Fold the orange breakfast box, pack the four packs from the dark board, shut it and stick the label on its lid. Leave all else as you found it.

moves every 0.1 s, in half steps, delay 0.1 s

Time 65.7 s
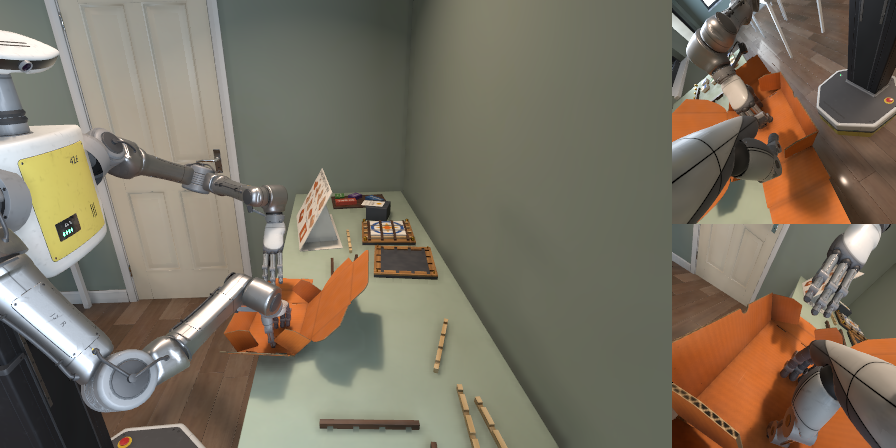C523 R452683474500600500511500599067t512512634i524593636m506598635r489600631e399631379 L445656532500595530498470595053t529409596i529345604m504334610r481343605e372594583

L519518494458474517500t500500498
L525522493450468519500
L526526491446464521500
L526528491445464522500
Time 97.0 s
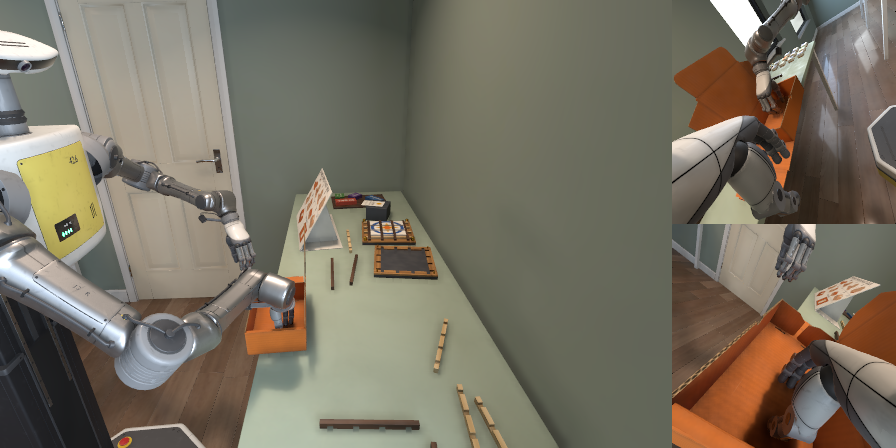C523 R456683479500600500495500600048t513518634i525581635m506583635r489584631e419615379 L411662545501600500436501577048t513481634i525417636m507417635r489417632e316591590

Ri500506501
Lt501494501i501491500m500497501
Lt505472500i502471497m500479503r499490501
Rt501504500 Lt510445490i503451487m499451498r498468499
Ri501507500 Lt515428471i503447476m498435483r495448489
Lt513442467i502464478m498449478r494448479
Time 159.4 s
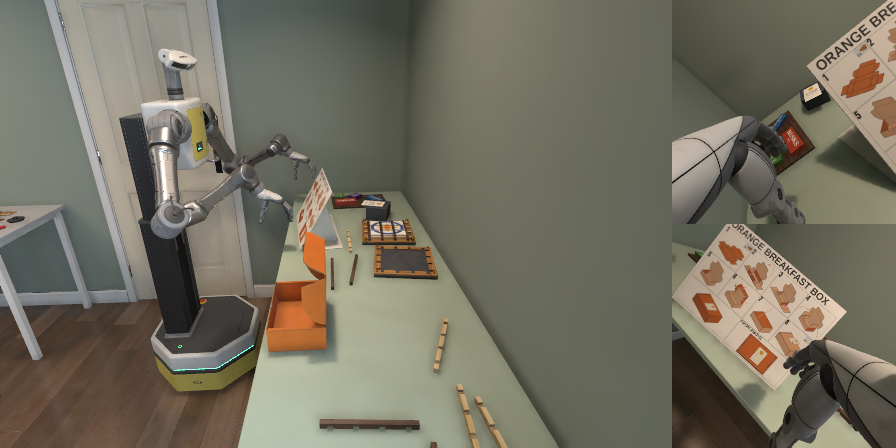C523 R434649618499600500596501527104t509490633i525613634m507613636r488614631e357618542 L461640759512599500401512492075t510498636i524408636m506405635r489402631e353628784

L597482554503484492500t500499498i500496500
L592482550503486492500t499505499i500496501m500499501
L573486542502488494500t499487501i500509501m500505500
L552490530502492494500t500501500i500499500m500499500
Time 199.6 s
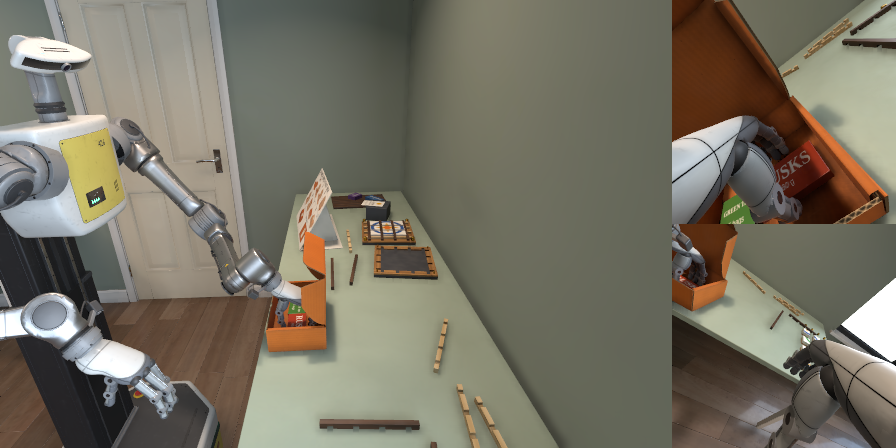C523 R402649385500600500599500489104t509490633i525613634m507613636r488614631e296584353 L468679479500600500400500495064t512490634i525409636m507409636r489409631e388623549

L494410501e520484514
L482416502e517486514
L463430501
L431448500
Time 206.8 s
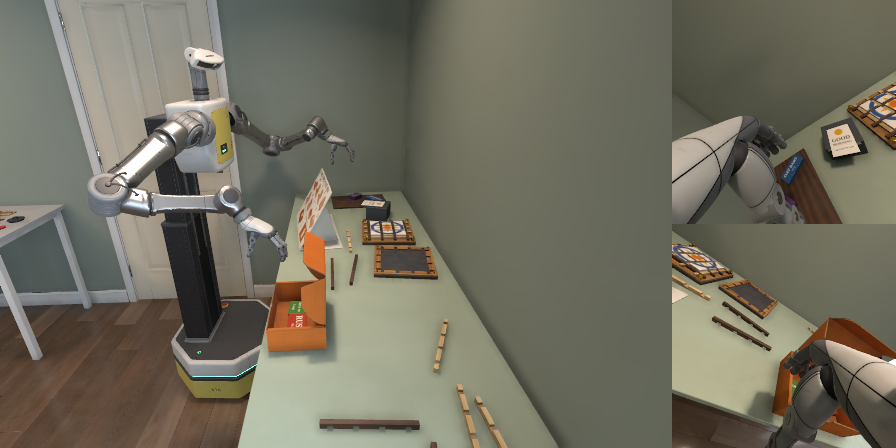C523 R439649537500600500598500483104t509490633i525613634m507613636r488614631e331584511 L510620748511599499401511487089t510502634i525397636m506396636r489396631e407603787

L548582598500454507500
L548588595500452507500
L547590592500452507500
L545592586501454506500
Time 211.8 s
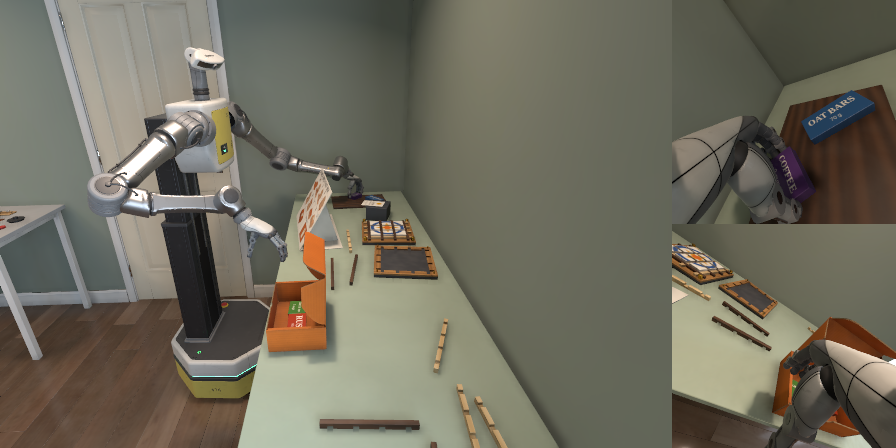C523 R439649537500600500598500483104t509490633i525613634m507613636r488614631e331584511 L528678783500600500428500431065t512491634i525410635m506410635r489410632e421617764

L497416500t500486499
L497400498500502500500t500486499
L492388487498506499500t500486499
L482386470500516497500t500486499
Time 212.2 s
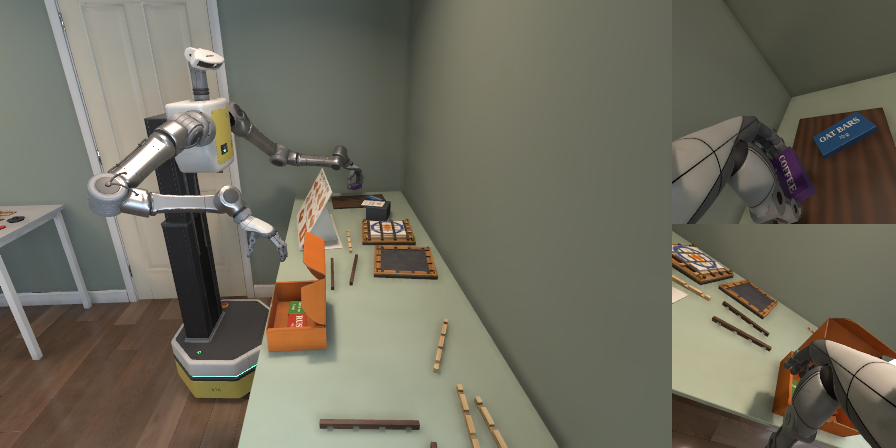C523 R439649537500600500598500483104t509490633i525613634m507613636r488614631e331584511 L528658782501600500427501432065t512491634i525410635m506410635r489410632e419613772

L469392446501530496500t500486499i500506500e472480544
L458402428502540494500t500486499e463482545
L452406415503546492500t500486499e461482541
L449410410502548494500t500486499i500507500e467480536
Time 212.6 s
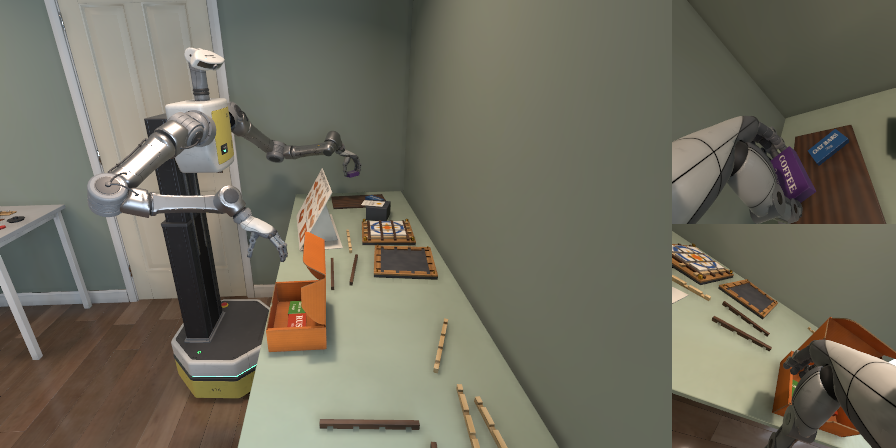C523 R439649537500600500598500483104t509490633i525613634m507613636r488614631e331584511 L521637769506600501412506452065t512491634i525410635m506410635r489410632e412609780

L448412407500548493500t500486499e474478533
L449416405500548493500t500486500e482476529
L446422403500546493500t500486500
L444428396502542494500t500486500
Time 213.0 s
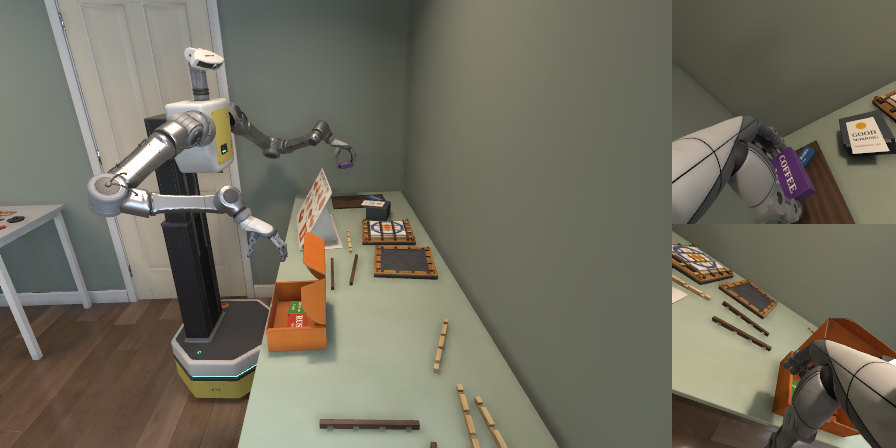C523 R439649537500600500598500483104t509490633i525613634m507613636r488614631e331584511 L512622752511599501403511480065t512491634i525410635m506410635r489410632e408606785

L439438388501538496500t500486499
L439448388501534496500t500486499
L439456386500532497500t500486499
L446466400500526497500t500486499
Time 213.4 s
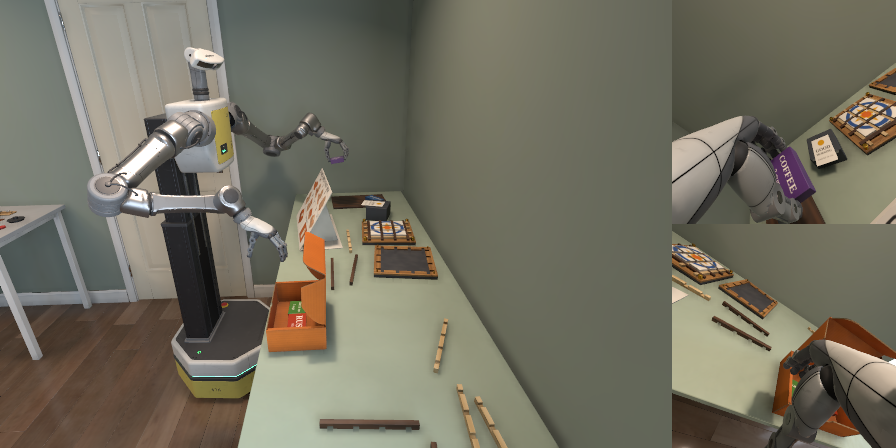C523 R439649537500600500598500483104t509490633i525613634m507613636r488614631e331584511 L500610730516599499401516505065t512491634i525410635m506410635r489410632e408604786

L457474423500520497500t500486499
L473484452498512499500t500486499
L486492478497506500500t500486499
L496496495t500486499
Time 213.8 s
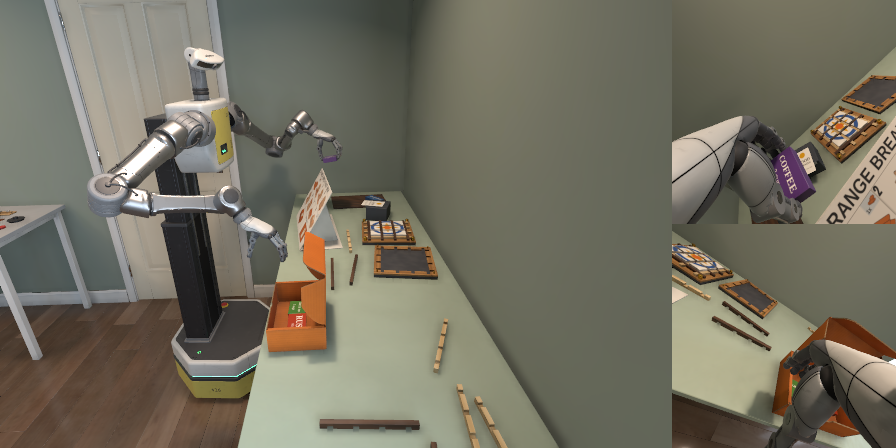C523 R439649537500600500598500483104t509490633i525613634m507613636r488614631e331584511 L493606716517598497403518517065t512491634i525410635m506410635r489410632e413605784

Lt500486499
Lt500486499
Lt500486499 B500498500
Lt500486499 B498494500
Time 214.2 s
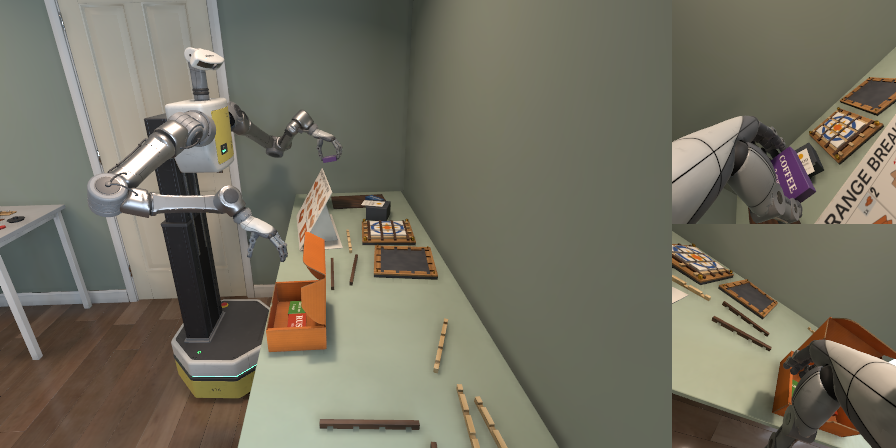C523 R439649537500600500598500483104t509490633i525613634m507613636r488614631e331584511 L493606716517599497403517517065t512491634i525410635m506410635r489410632e413605783

Lt500486499 B496488501
Lt500486499 B495480502
Lt500486499 B493473502
Lt500486499 B491466503
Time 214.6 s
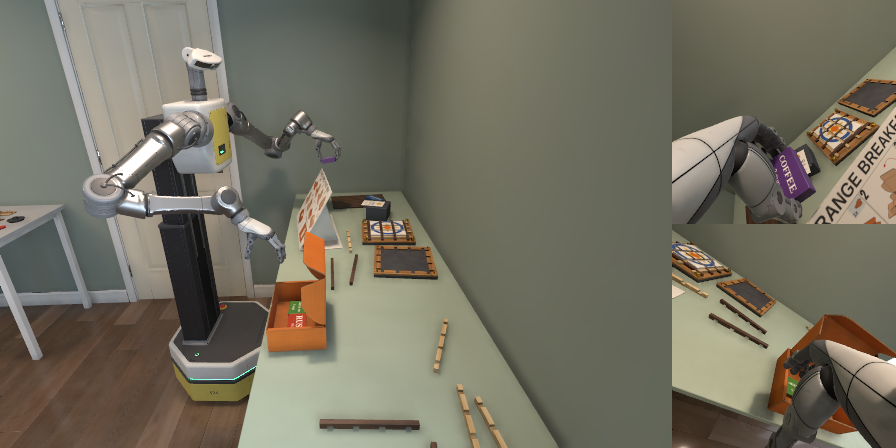C523 R437649530500600500599500483104t509490633i525613634m507613636r488614631e329584504 L490606709517598496403517517065t512491634i525410635m506410635r489410632e410605776

Lt500486499 B489461503
Lt500486499 B488454504
Lt500486499 B487449504
Lt500486499 B486444505
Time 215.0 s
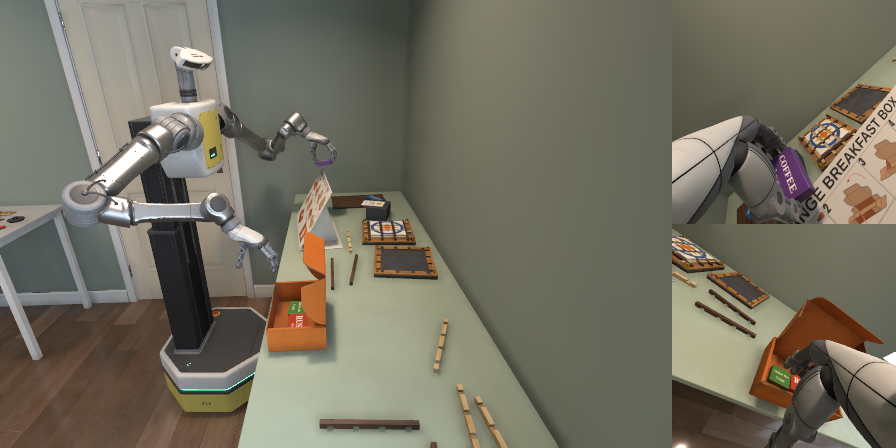C523 R433649513500600500599500484104t509490633i525613634m507613636r488614631e325584486 L484606693517599497403517516065t512491634i525410635m506410635r489410632e404605759

Lt500486499 B484440505
Lt500486499 B483436505
Lt500486499 B482433505
Lt500486499 B481430505
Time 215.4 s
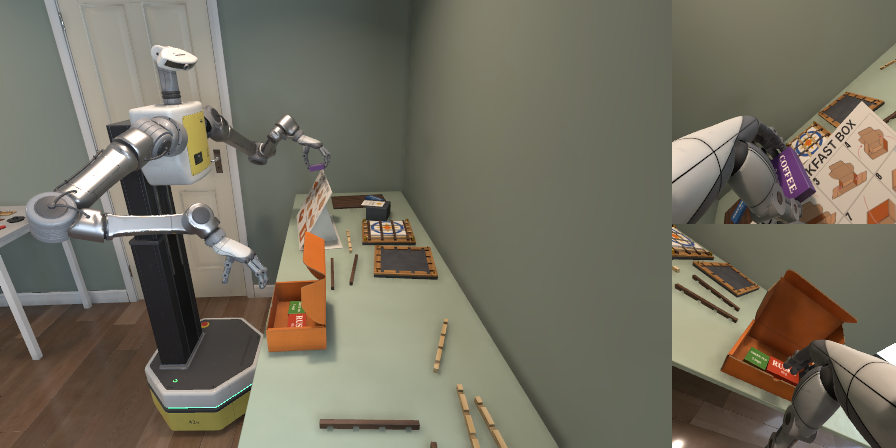C523 R427649488500600500599500485104t509490633i525613634m507613636r488614631e320584460 L476606669517599497403517515065t512491634i525410635m506410635r489410632e395605734

Lt500486499 B480427506
Lt500486499 B481426506
Lt500486499 B481425506
Lt500486499 B480425506
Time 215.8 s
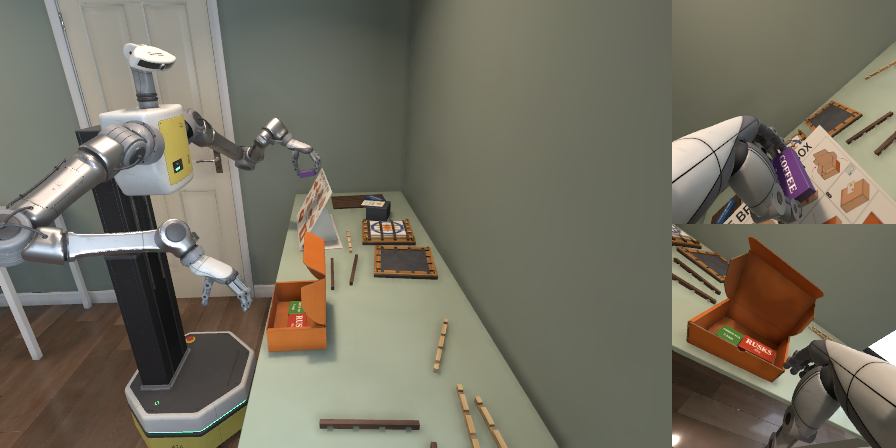C523 R422649463500600500599500487104t509490633i525613634m507613636r488614631e316584437 L468606645517598497402517513065t512491634i525410635m506410635r489410632e387605712

Lt500486499 B480426506
L496498502t500486499 B481427506
Lt500486499 B482430505
Lt500486499 B482432505
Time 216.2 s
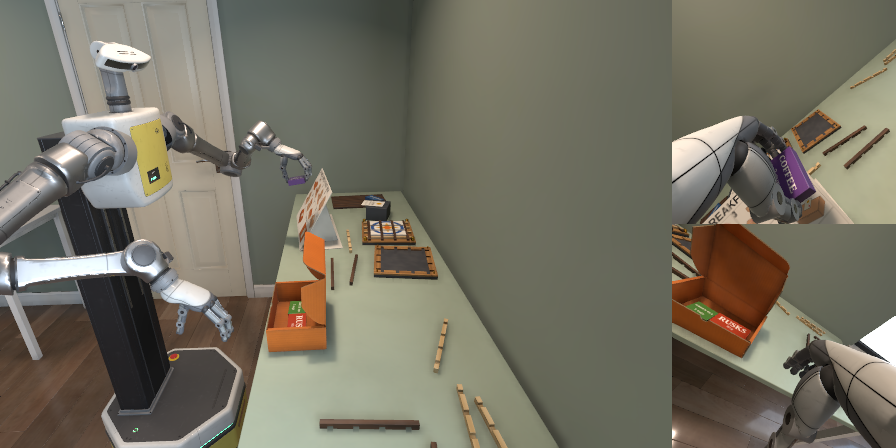C523 R416649435500600500599500489104t509490633i525613634m507613636r488614631e311584406 L459605616517598498402517511065t512491634i525410635m506410635r489410632e377605683

Lt500486499 B482435505
Lt500486499 B484439505
Lt500486499 B485443505
Lt500486499 B486448504
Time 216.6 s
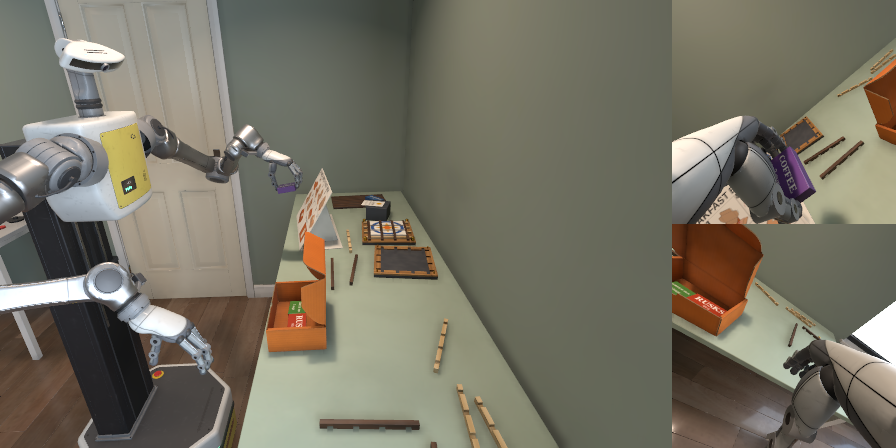C523 R411649409500600500599500490104t509490633i525613634m507613636r488614631e306584379 L452605592517598498402517510065t512491634i525410635m506410635r489410632e368605657

Lt500486499 B488454504
Lt500486499 B489460503
Lt500486499 B491466503
Lt500486499 B492472502
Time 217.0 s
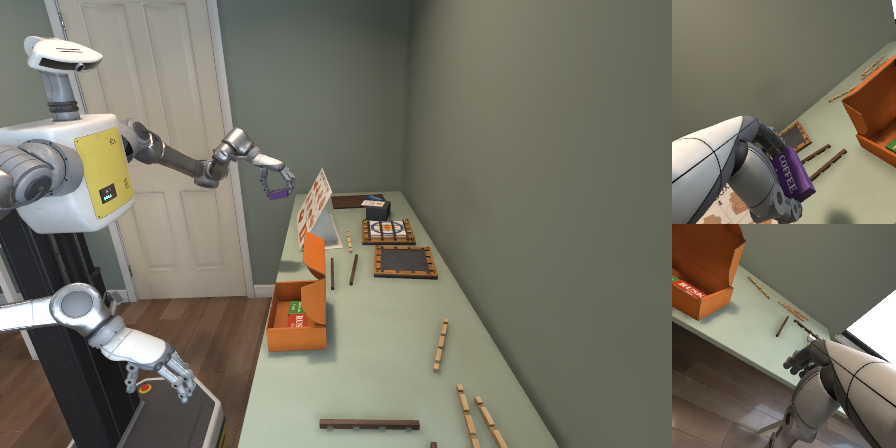C523 R408649391500600500600500491104t509490633i525613634m507613636r488614631e303584356 L446606573517599498402517509065t512491634i525410635m506410635r489410632e361605634

Lt500486499 B495479502
Lt500486499 B496486501
Lt500486499 B498493501
Lt500486499
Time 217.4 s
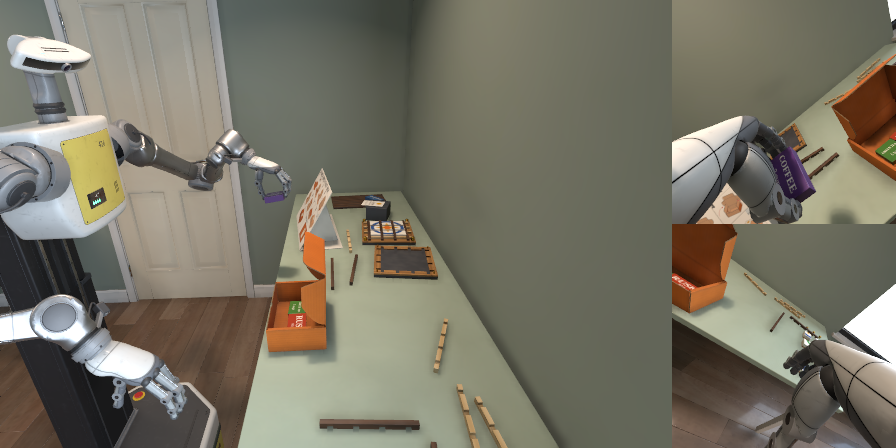C523 R407649384500600500600500492104t509490633i525613634m507613636r488614631e302584350 L445606567517599498402517509065t512491634i525410635m506410635r489410632e359605628

Lt500486499
Lt500486499
Lt500486499
Lt500486499
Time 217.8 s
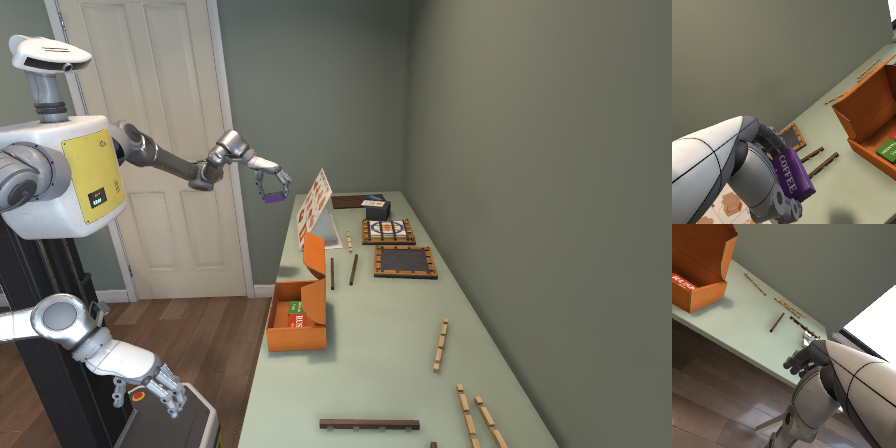C523 R407649385500600500600500492104t509490633i525613634m507613636r488614631e302584350 L445606568517599498402517508065t512491634i525410635m506410635r489410632e359605628

Lt500486499
Lt500486499
Lt500486499
Lt500486499
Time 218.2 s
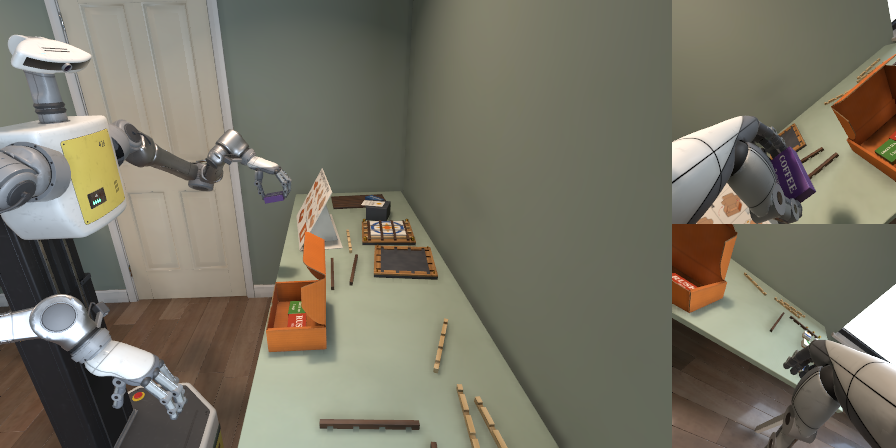C523 R407649385500600500600500492104t509490633i525613634m507613636r488614631e302584350 L445606568517599498402517509065t512491634i525410635m506410635r489410632e359605628

Lt500486499
L497504493t500486499
L501518474500498503500t500486499
L503538451t500486499
L507558421501496506500t500486499r499502499
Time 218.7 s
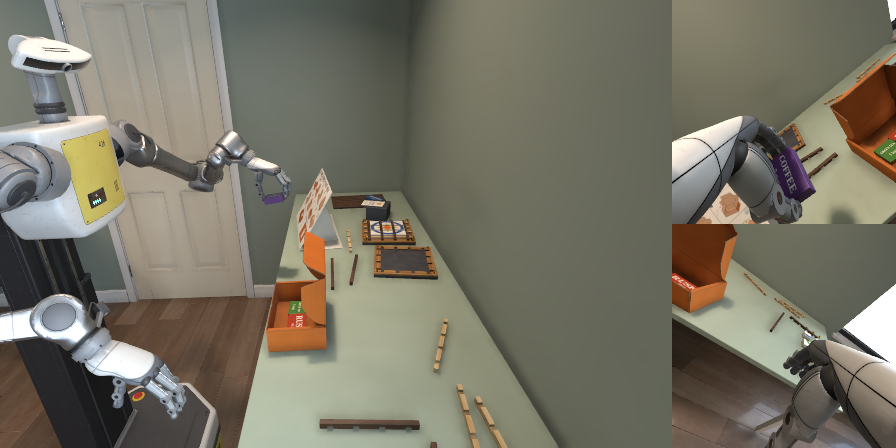C523 R407649385500600500600500492104t509490633i525613634m507613636r488614631e302584350 L445607566516599498402517508065t512491634i525410635m506410635r489410632e360606626

L508572403500494507500t500486499
L507578393500494507500t500486499
L509582391500494507500t500486499r500503500
L507580393501494508500t500486499
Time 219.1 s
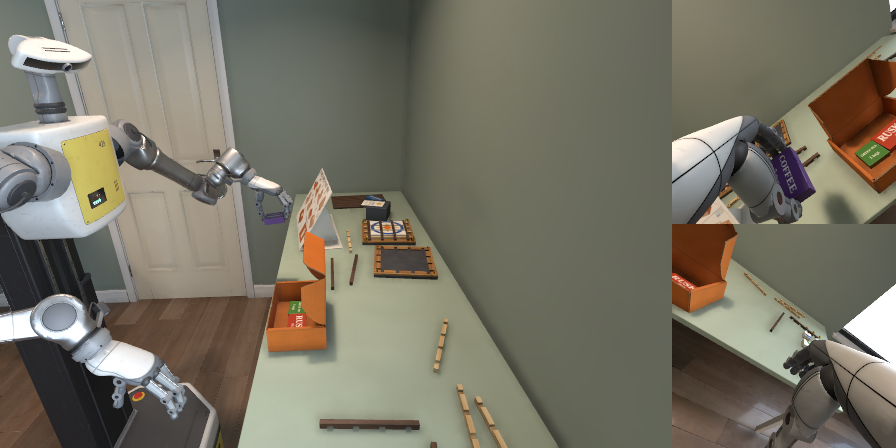C523 R407649385500600500600500492104t509490633i525613634m507613636r488614631e302584350 L446621547512599499401512504065t512491634i525410635m506410635r488410631e368616612

L507580393500494510500t500486499
L509580394499494509500t500486499e526532411
L509582394500494507500t500486499e521528412
L513578399500494507500t500486499e520522413
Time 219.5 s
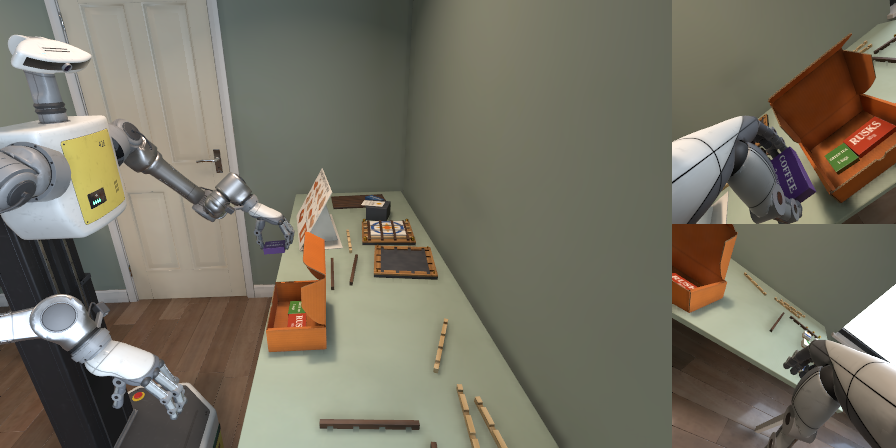C523 R407649384500600500600500492104t509490633i525613634m507613636r488614631e302584350 L448638525505600500400505500065t512491634i525410635m506410635r488410631e375625592

L522572410498494506500t500486499e520516416
L541560438t500486499e525504437
L559546466499498502500t500486499
L571538489t500486499
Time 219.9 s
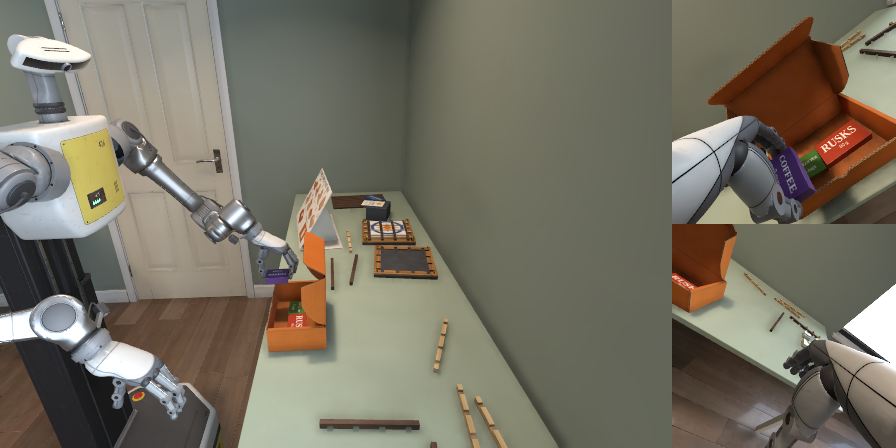C523 R407649384500600500600500492104t509490633i525613634m507613636r488614631e302584350 L453654506500600501400500496065t512491634i525410635m506410635r488411631e379628576

L569538503t500486499
L546552508t500486499
L521562508t500486499
L505568506t500486499e488510496
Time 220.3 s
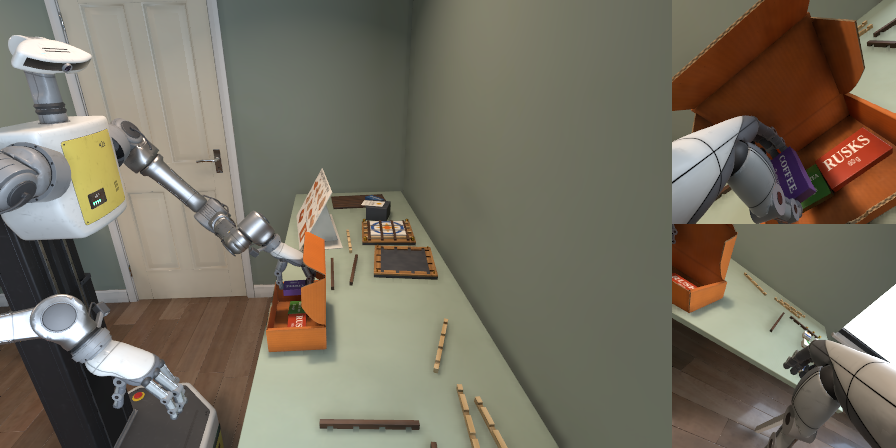C523 R407649385500600500600500492104t509490633i525613634m507613636r488614631e302584350 L466663504499600501400499496065t512491634i525410635m506410635r488411631e384625570

L501562506t500486499e488508496
L498546506t500486499e490506497
L499528504t500486499
L498512503t500486499
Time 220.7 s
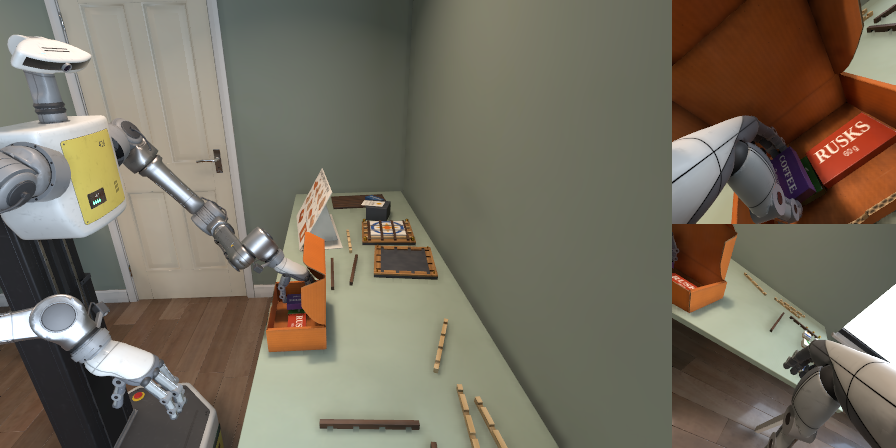C523 R407649385500600500600500492104t509490633i525613634m507613636r488614631e302584350 L467676504500600500400500496065t512491634i525410635m506410635r488411631e381628569

Lt500486499
L498500503t500486499
Lt500486499
Lt500491500i500504500m500503500r500502500
Lt500498500i500501500m500501500r500501500
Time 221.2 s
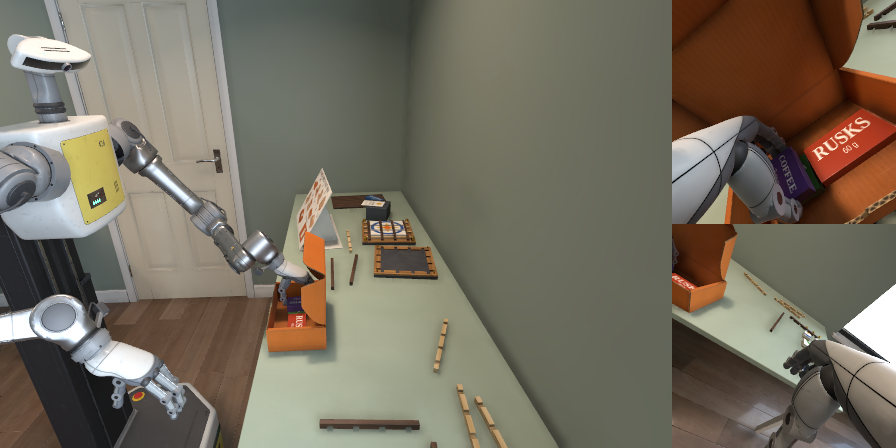C523 R407649384500600500600500492104t509490633i525613634m507613636r488614631e302584350 L467677505500600500400500496068t511493634i525409635m506409635r488410631e381628569

Lt500501500i500499500m500499500r500499500
hold
Li500499500m500499500r500499500
Lt500501500i500499500m500499500r500498500
Lt499503500i500496500m500496500r500496500
Lt499504500i500495500m500495500r500493500
Lt500502500
Lr501497500
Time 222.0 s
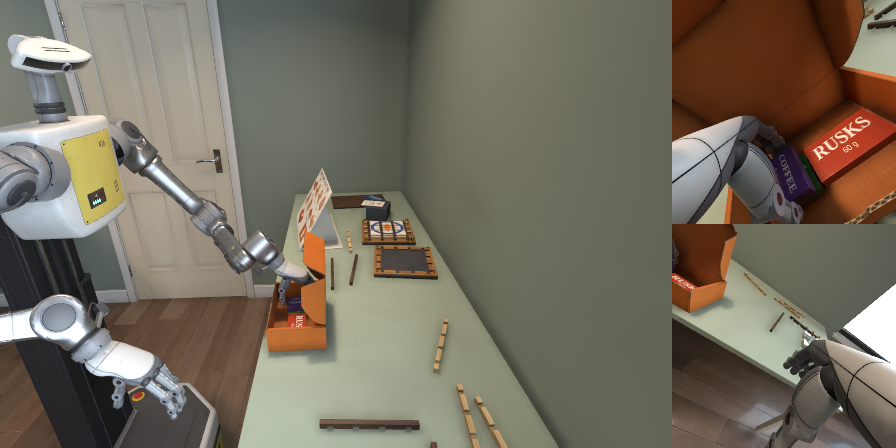C523 R407649385500600500600500492104t509490633i525613634m507613636r488614631e302584350 L467677505500600500400500496076t511496634i525404635m506404635r488404631e381628569

L497492500t500499500m500499500
L497474500i499500500
L499454502
L499432502
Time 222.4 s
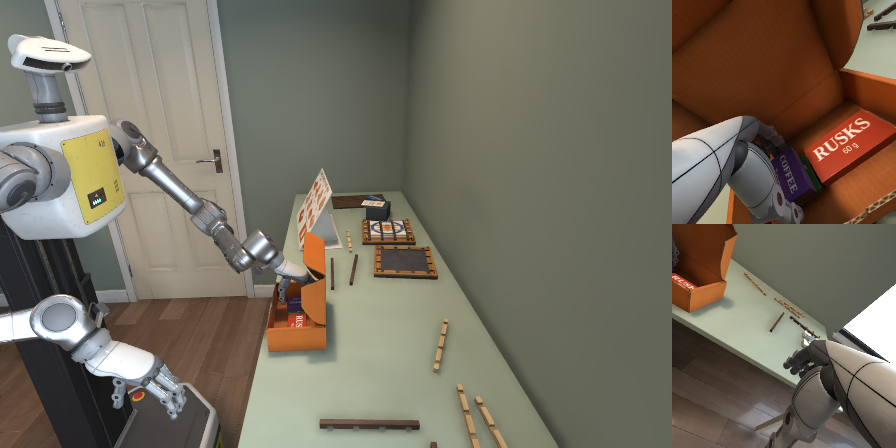C523 R407649385500600500600500492104t509490633i525613634m507613636r488614631e302584350 L467676505500600500400500496076t511496634i525403635m506403635r489402631e381628570

L493424503
L476432500e509492511
L454446499
L430458502
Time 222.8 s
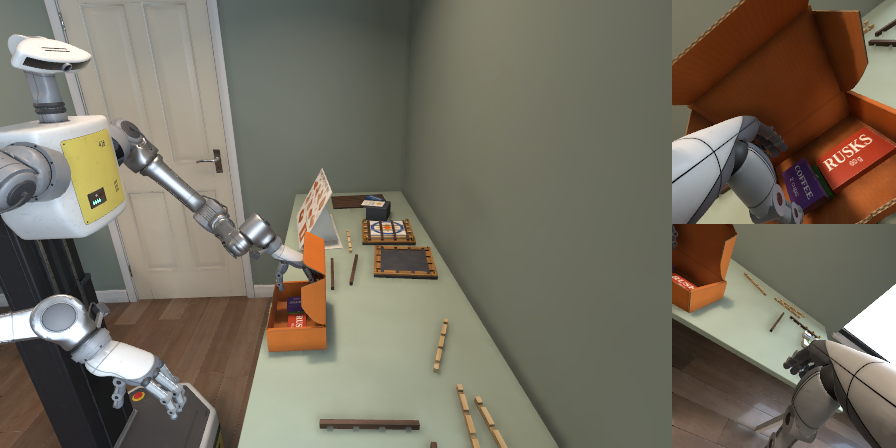C523 R407649385500600500600500492104t509490633i525613634m507613636r488614631e302584350 L465662505500600500400500496076t511496634i525403635m506403635r489402631e383626572

L419464511500500500500
L426460528501502498500
L446448552500504497500e477500553
L469434578501504496500e485486573
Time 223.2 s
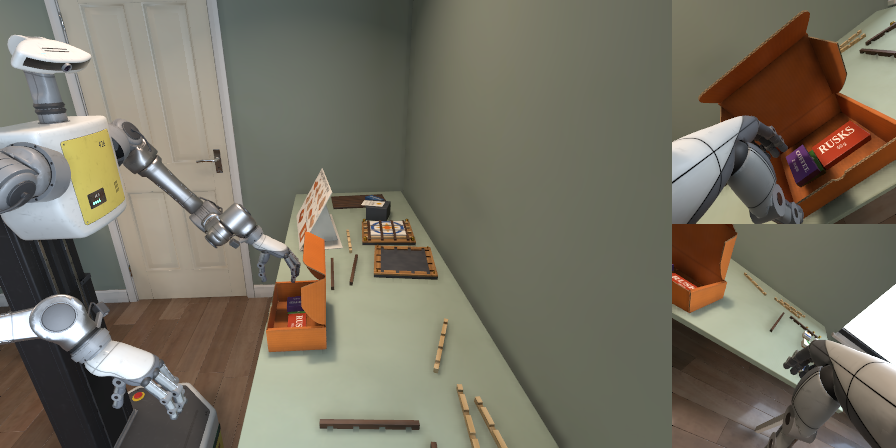C523 R407649384500600500600500492104t509490633i525613634m507613636r488614631e302584350 L451654507502600500400502496076t511495634i525403635m506403635r489402631e377629577

L482424598501506496500e488476582
L489418605500506493500e488470587
L491418606500506493500e484464589
L491418606500506493500e480460587
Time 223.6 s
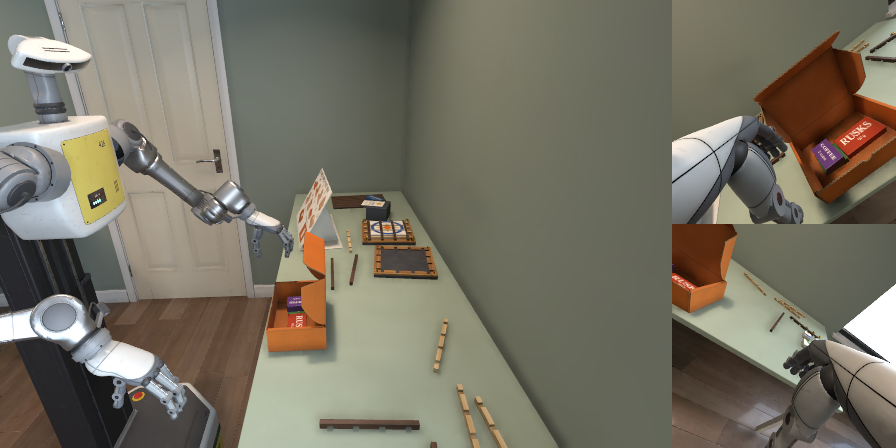C523 R407649385500600500600500492104t509490633i525613634m507613636r488614631e302584350 L447637527507600499400507500076t511495634i525403635m506403635r489402631e372623598

L491418606500506493500e478456587
L491418606500506493500e473452586
L492418605500506493500e470448584
L492420602501506491500e465444581
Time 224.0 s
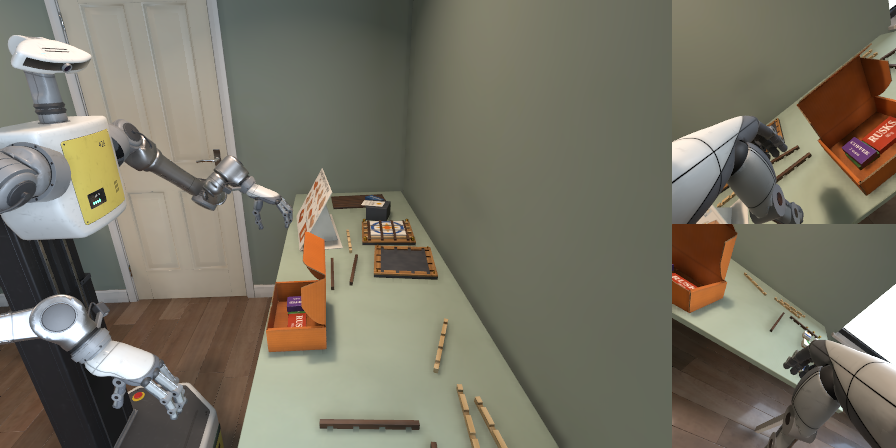C523 R407649385500600500600500492104t509490633i525613634m507613636r488614631e302584350 L445620548512599499401512505076t511495634i525403635m506403635r489402631e367614615

L490428594500504493500
L492442573501504496500
L494460550501502496500
L498480523
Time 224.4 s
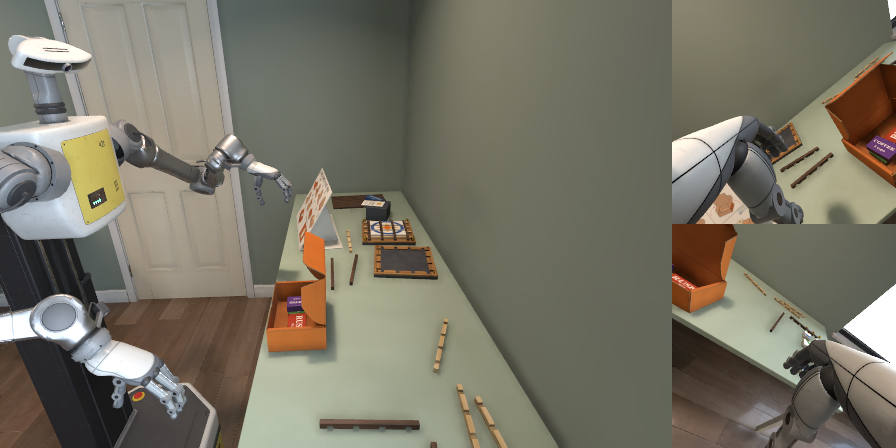C523 R407649385500600500600500492104t509490633i525613634m507613636r488614631e302584350 L444607565517599498402517509076t511495634i525403635m506403635r489402631e360605627

hold
L499500502
hold
hold
